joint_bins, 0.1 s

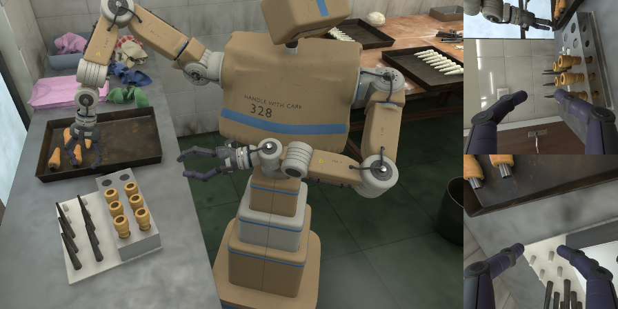R joints -8 132 -34 113 -27 8 15, 297 -609 115, 23 -18 -96, -20 95 -23, 44, tips 0 -31 146, 0 30 146. L joints 67 3 -80 100 -16 -23 73, 357 -228 232, 22 -95 -20, -8 18 -98, 36, tips 0 27 146, 0 -26 146. Torso joints 494. Base. Camera 1025 70 863, -75 -19 -63, -24 97 0

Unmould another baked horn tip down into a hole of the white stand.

121 129 124 118 127 137 111 100 128 128 128 128 128 128 132 124 124 126 129 125 116 73 128 128 128 128 128 128 128 128 128 128
